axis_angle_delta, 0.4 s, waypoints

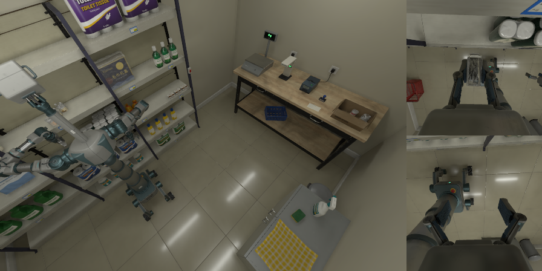R 248 -254 857, 8 1 -100, 0 -100 -1, 96. L 390 228 1236, 35 0 -94, 0 -100 0, 24. Base. Camera -1091 -261 2365, 47 -33 -82, -66 -75 -8

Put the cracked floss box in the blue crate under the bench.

right position: 0.0 0.0 0.0
left position: -3.3 -0.9 -16.0; rotation: -0.93 -0.12 -0.35 0.2; gripper: 2.0
base: 0.0 0.0 0.0
